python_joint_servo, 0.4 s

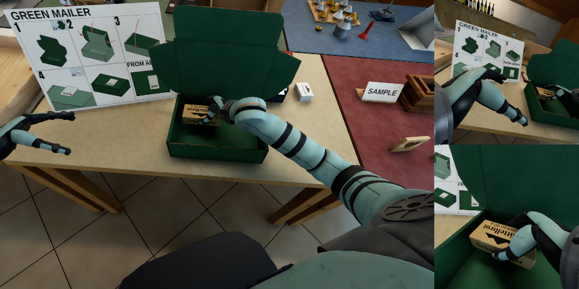R joints 24 38 -24 113 39 -68 103, 537 -156 74, 28 61 -74, 91 -41 0, 49, tips 12 8 104, 17 69 105, 3 69 105. L joints 20 51 -7 119 96 -57 67, 473 165 202, -6 -89 -46, -100 5 4, 81, tips 13 10 103, 18 -89 104, 3 -89 105. Torso joints 228. Base. Head -21 50. Camera 137 -27 558, 48 -23 -84, -36 -93 5
right.servo_j([0.427, 0.658, -0.423, 1.975, 0.674, -1.187, 1.794])
right.gripper.move(0.049)
right.move_thumb(0.012, 0.008, 0.104)
right.move_index(0.017, 0.069, 0.105)
right.move_middle(0.003, 0.069, 0.105)
left.servo_j([0.354, 0.892, -0.120, 2.078, 1.674, -0.997, 1.174])
left.gripper.move(0.081)
left.move_thumb(0.013, 0.010, 0.103)
left.move_index(0.018, -0.089, 0.104)
left.move_middle(0.003, -0.089, 0.105)
torso.move(0.228)
base.move(0.000, 0.000, 0.000)
head.move(-0.367, 0.872)

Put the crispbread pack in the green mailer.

right.servo_j([0.426, 0.653, -0.425, 1.965, 0.666, -1.177, 1.789])
right.gripper.move(0.034)
right.move_thumb(0.015, 0.034, 0.099)
right.move_index(0.017, 0.051, 0.102)
right.move_middle(0.004, 0.060, 0.103)
left.servo_j([0.354, 0.892, -0.120, 2.077, 1.674, -0.997, 1.173])
